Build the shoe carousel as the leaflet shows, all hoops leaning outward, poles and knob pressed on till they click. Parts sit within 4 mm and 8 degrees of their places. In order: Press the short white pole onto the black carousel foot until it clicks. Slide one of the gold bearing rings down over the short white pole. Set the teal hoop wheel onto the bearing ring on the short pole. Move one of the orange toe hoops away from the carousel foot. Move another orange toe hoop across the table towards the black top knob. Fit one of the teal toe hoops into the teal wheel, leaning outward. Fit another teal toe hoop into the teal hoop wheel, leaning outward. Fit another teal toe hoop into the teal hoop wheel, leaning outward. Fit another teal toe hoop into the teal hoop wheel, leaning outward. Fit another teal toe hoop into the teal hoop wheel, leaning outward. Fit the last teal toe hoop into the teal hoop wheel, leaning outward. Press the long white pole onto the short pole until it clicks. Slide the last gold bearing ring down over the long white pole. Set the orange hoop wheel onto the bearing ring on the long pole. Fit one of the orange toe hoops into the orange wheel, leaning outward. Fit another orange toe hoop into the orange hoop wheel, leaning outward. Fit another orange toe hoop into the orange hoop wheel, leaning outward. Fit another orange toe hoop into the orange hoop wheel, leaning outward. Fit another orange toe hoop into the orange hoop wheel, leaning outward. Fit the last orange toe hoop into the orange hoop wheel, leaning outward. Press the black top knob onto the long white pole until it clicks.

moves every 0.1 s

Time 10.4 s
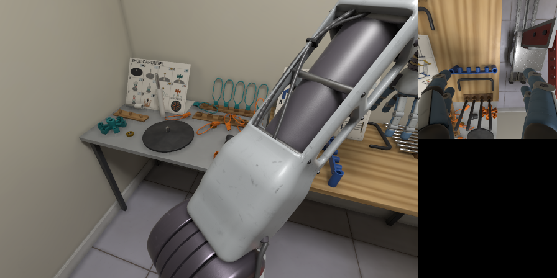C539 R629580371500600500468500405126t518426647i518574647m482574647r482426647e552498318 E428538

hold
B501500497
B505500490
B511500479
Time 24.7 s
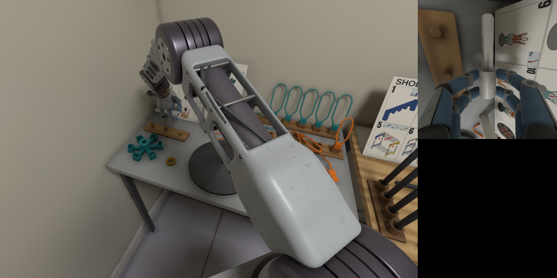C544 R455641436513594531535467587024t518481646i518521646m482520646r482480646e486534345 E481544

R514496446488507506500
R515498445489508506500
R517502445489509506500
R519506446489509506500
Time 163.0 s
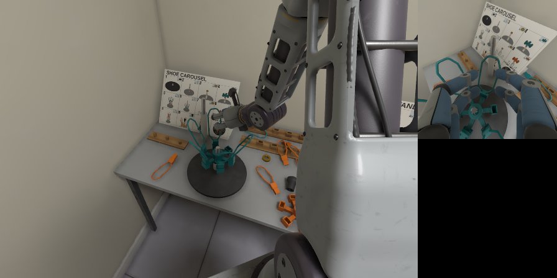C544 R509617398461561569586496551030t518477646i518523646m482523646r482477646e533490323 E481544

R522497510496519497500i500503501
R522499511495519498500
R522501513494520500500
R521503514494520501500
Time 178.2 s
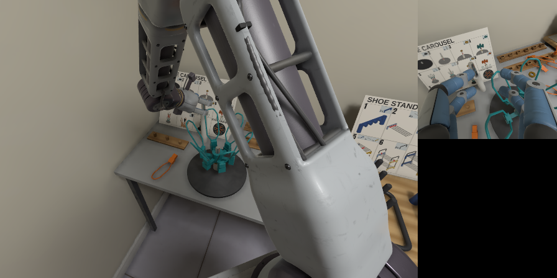C544 R487607408544558568580510440044t519470647i518530646m482530646r482470646e492496318 E481544

R457509536512499495500
R461522533511500494500
R473539527509501492500
R486549519507502490500
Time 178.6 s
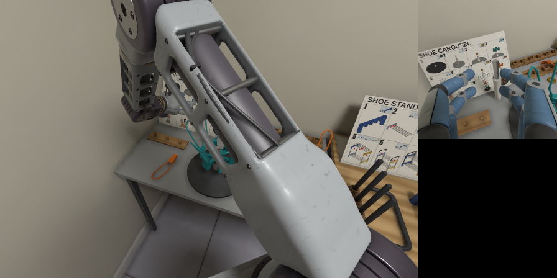C544 R471617423550542576580511441044t519470647i518530646m482530646r482470646e479514327 E481544

R503554511505504488500
R515550504504505487500
R521540500503504489500
R519528498502503492500
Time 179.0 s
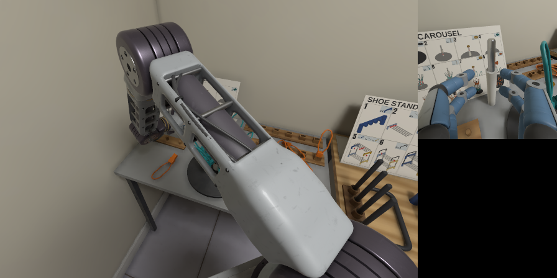C545 R477636424561529574577501436044t519470647i518530646m482530646r482470646e471536336 E481544

R511514499501502496500
R504505499
hold
hold
hold
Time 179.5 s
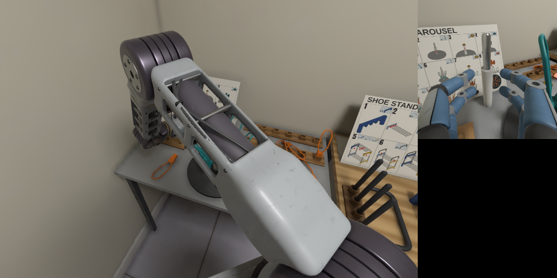C544 R479638424562527573576499435044t519470647i518530646m482530646r482470646e471540338 E481544

R508503509
R515506518
R520508523
R518507521501499500500
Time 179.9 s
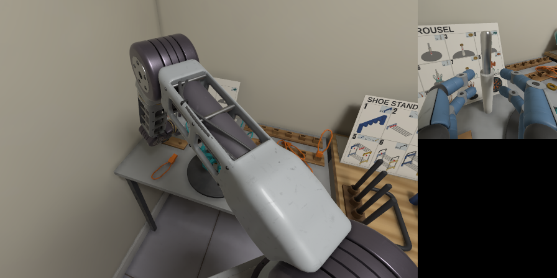C544 R484640429562527573576499435044t519470647i518530646m482530646r482470646e475543341 E481544

R515507517
R511505513
R506502507
hold
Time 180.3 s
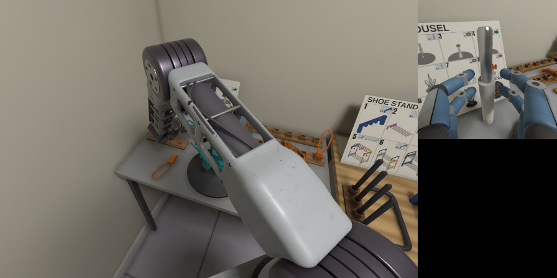C545 R489642435562527574577500436044t519470647i518530646m482530646r482470646e478545345 E481544

hold
Rt500502500i500499500m500499500r500501500
Rt500505500i500496500m500495500r500505500
Rt500505500i500496500
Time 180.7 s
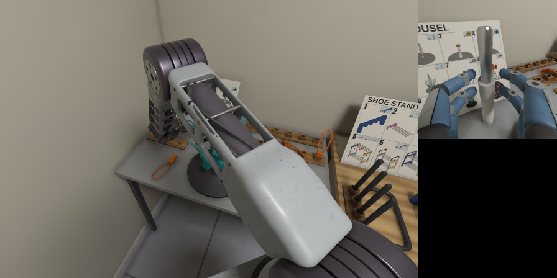C544 R489642435562527574577500436038t519474647i518528646m482527646r482473646e478545345 E481544

Rt500505500i500496500m500495500r500505500
Rt500505500i500496500m500496500r500504500
Rt500505500i500496500m500496500r500504500
Rt500505500i500496500m500496500r500504500
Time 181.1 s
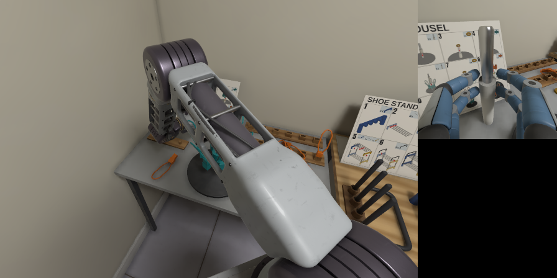C544 R489642435562527574577500436027t519480647i518524646m482523646r482477646e478545345 E481544

Rt500505500i500496500m500496500r500504500
Rt500505500i500496500m500501500r500499500
Rt500505500i500496500m500501500r500499500
Rt500505500i500496501
